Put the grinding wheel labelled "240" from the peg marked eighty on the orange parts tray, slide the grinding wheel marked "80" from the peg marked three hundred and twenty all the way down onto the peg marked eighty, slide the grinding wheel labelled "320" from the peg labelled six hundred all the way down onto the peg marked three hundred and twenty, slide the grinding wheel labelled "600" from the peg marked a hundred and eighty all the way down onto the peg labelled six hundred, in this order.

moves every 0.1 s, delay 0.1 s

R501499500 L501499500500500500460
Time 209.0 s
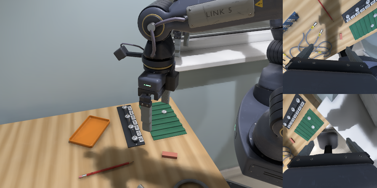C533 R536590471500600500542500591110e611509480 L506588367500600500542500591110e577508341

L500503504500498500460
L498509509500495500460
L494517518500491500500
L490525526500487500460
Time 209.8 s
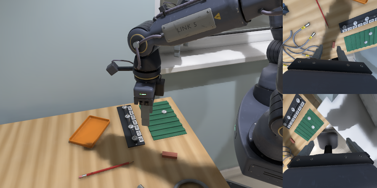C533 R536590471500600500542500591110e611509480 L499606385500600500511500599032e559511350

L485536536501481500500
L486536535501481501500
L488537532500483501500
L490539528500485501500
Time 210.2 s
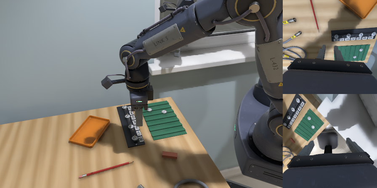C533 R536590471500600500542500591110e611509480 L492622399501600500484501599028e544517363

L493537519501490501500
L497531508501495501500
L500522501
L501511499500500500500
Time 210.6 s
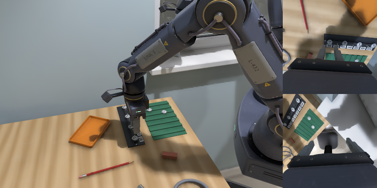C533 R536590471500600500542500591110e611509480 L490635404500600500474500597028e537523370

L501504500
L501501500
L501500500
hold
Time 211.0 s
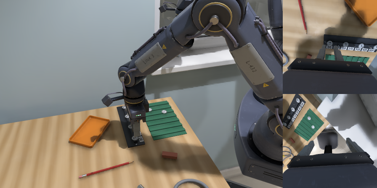C533 R536590471500600500542500591110e611509480 L490637404500600500475500597028e536524371

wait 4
L502498500
hold
hold
hold
L501506500
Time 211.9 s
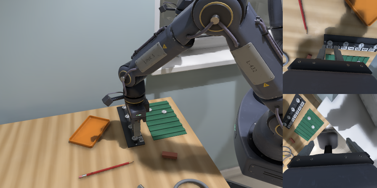C533 R536590471500600500542500591110e611509480 L491636404500600500475500597028e536523370

L502513500
L502516499
L502514500
L501509500
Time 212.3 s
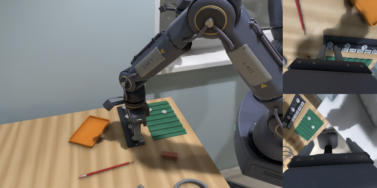C533 R536590471500600500542500591110e611509480 L491642404500600500475500597028e533526372

L501505500
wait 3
L501500499
hold
hold
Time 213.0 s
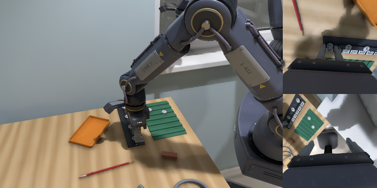C533 R536590471500600500542500591110e611509480 L491644404500600500475500597028e533527373

L501500499500500500488
hold
hold
hold
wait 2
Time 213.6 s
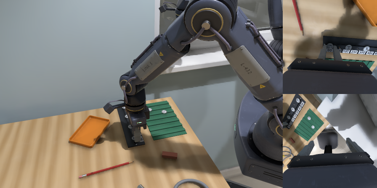C533 R536590471500600500542500591110e611509480 L491644404500600500475500597021e533527372

L501500500500500500493
L501500500500500500504
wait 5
L501493500
L501485500
L500478500
L496476501
L481480506
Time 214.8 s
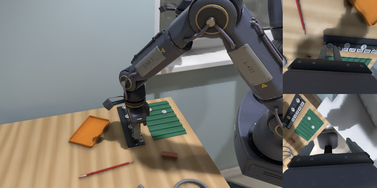C533 R536590471500600500542500591110e611509480 L490637404500600500475500597021e536524370

R501500500 L465487510
L454494513
L451498514
L450499514
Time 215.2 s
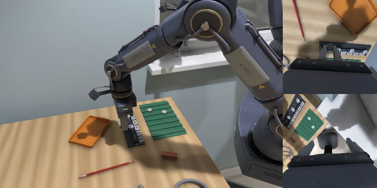C533 R536590471500600500542500591110e611509480 L475633409501600500475500597021e528532375

L450500515
L453504513
L458509512
L474515508
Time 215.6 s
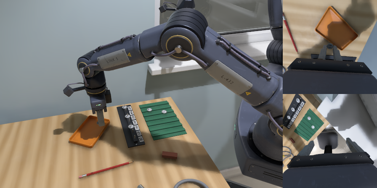C533 R536590471500600500542500591110e611509480 L455634414501600500475500597021e518548383

L489519503
L498514500
L500507500
L501502500
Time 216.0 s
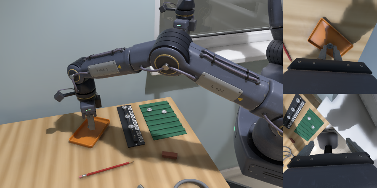C533 R536590471500600500542500591110e611509480 L450641416501600500475500597021e516554384

hold
hold
hold
L501504500
L501509500
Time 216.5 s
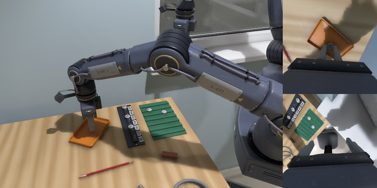C533 R536590471500600500542500591110e611509480 L449641416500600500475500597021e516555384

L501511499
L501510499
L502508500
hold
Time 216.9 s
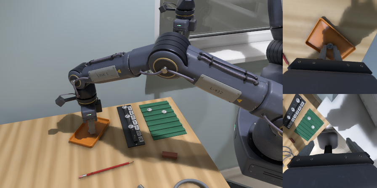C533 R536590471500600500542500591110e611509480 L449646416500600500475500597021e515557385

L501500500
hold
hold
L501499500500500500510
L501499500500500500507
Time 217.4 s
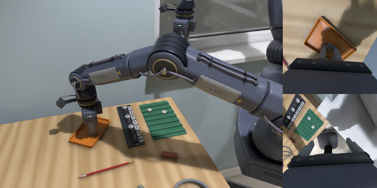C533 R536590471500600500542500591110e611509480 L449647416500600500475500597021e515557385

hold
hold
hold
hold
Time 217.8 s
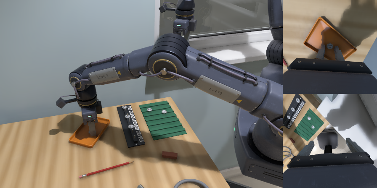C533 R536590471500600500542500591110e611509480 L449647416500600500475500597028e515557385

hold
hold
L501491499
L502482500
L504474501
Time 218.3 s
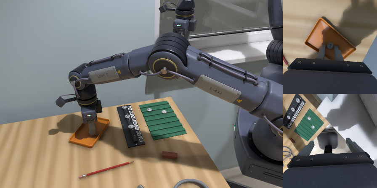C533 R536590471500600500542500591110e611509480 L449643416500600500475500597028e515555385

L508472504
L521476512
L536485521
L546493526e518472504
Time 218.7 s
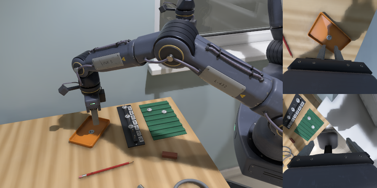C533 R536590471500600500542500591110e611509480 L458634421500600500475500597028e521545385

L548496528
L549498528
L545499525
L533505518
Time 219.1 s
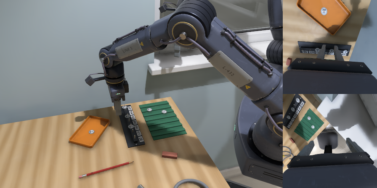C533 R536590471500600500542500591110e611509480 L477634432500600500475500597028e529535388

L520512511
L509515505
L504515501
L501515499
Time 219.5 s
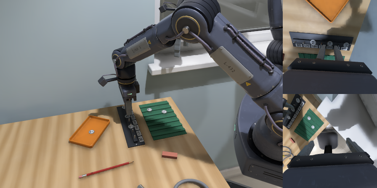C533 R536590471500600500542500591110e611509480 L482639435500600500475500597028e529536391

L501514499
L500510500
L501505500
hold
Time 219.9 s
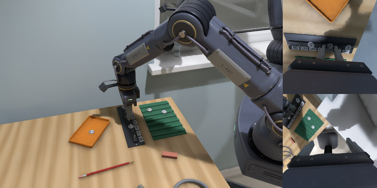C533 R536590471500600500542500591110e611509480 L482644435500600500475500597028e528538392

hold
L501501499500500500488
hold
hold
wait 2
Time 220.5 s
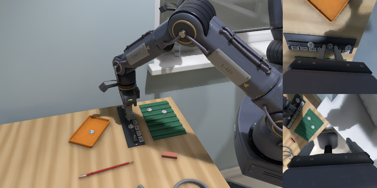C533 R536590471500600500542500591110e611509480 L482644435500600500475500597021e528538392

hold
L501501500500500500493
L501501500500500500504
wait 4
L501494500
L501487499
L501481499
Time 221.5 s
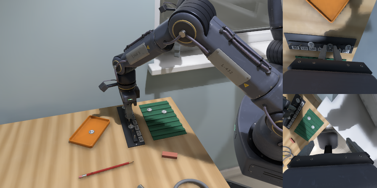C533 R536590471500600500542500591110e611509480 L482642435500600500475500597021e528537391

L502480496
L505484483
L509491469
L512496458
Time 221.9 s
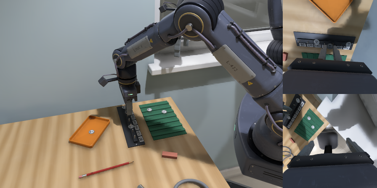C533 R536590471500600500542500591110e611509480 L484636428500600500475500597021e531531386

L513499453
L513500452
L512501457
L510505467
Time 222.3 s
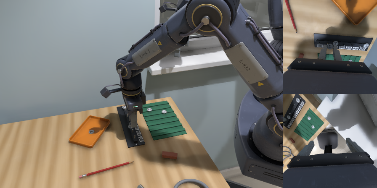C533 R536590471500600500542500591110e611509480 L489636409500600500475500597021e535524374

L507508480
L504508491
L501505497
hold
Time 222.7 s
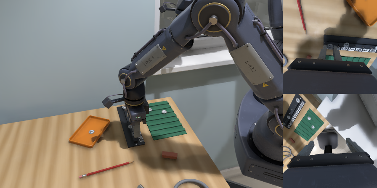C533 R536590471500600500542500591110e611509480 L490639404500600500475500597021e535524372

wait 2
L501501500
L501502500
L502503500
L501503500
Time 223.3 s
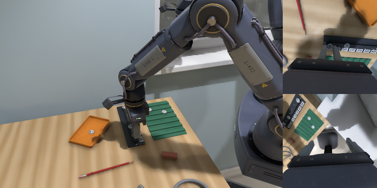C533 R536590471500600500542500591110e611509480 L490640404500600500475500597021e535525372

L501504500
L501505500
L501506500
L501506500
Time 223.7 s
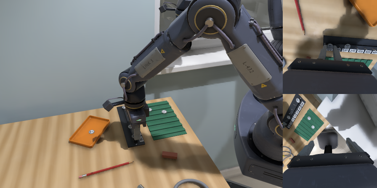C533 R536590471500600500542500591110e611509480 L490642404500600500475500597021e534526373

L501505500
L501502500
hold
L501500500
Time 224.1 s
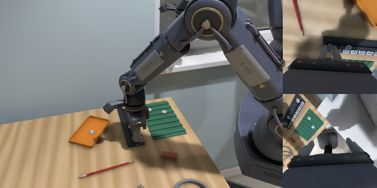C533 R536590471500600500542500591110e611509480 L490644404500600500475500597021e533527373

hold
hold
L501500500500500500510
L501500500500500500507
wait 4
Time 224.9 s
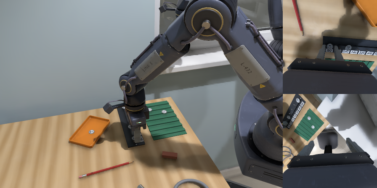C533 R536590471500600500542500591110e611509480 L490644404500600500475500597028e533527373

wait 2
L501492499
L501484500
L500477506
L498477513
L493485528
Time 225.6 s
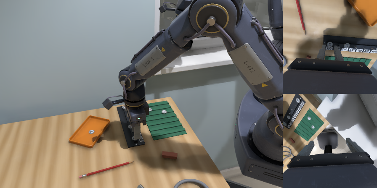C533 R536590471500600500542500591110e611509480 L490637406500600500475500597028e536524372

L489493542e490512522
L487497551
L487498551
L488498551
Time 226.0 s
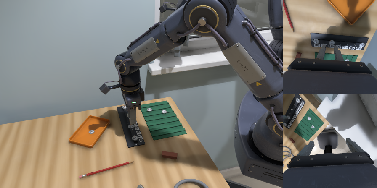C533 R536590471500600500542500591110e611509480 L485634423501600500475500597028e532530384

L488497549
L488497549
L489500544
L493506531
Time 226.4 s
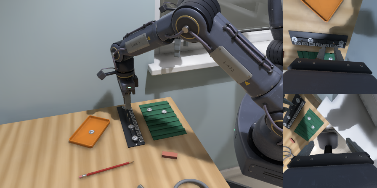C533 R536590471500600500542500591110e611509480 L480633444501600500475500597028e529539397

L497513516
L499515505
L500515500
L500515499
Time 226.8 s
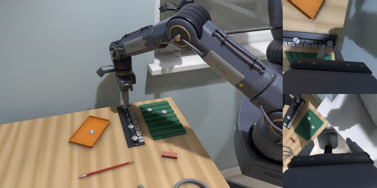C533 R536590471500600500542500591110e611509480 L478639451501600500475500597028e527544401

L501514499
L501509499
L501505499
hold
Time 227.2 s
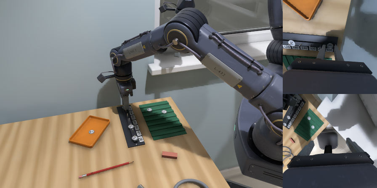C533 R536590471500600500542500591110e611509480 L478644451500600500475500597028e527546402

hold
hold
L501501500500500500488
hold
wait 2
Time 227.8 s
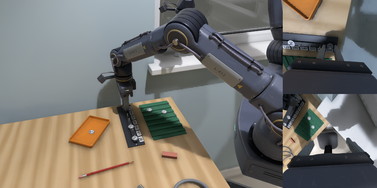C533 R536590471500600500542500591110e611509480 L478644451500600500475500597022e527547402

hold
hold
L501501499500500500493
L501501499500500500504
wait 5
L501495499
L501489499
L501483499
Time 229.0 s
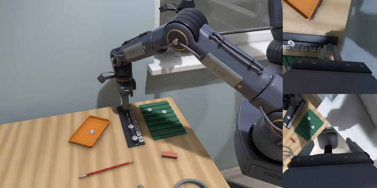C533 R536590471500600500542500591110e611509480 L478643451500600500475500597021e527546402

L501482498
L503484489
L507489479
L509494470
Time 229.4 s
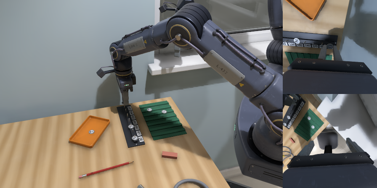C533 R536590471500600500542500591110e611509480 L479636448500600500475500597021e529540398

L510499467
L508505474
L505508484
L502508492
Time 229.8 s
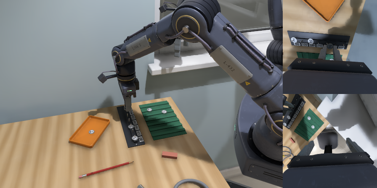C533 R536590471500600500542500591110e611509480 L482637436500600500475500597021e530535391

L501504498
L501502500
hold
hold
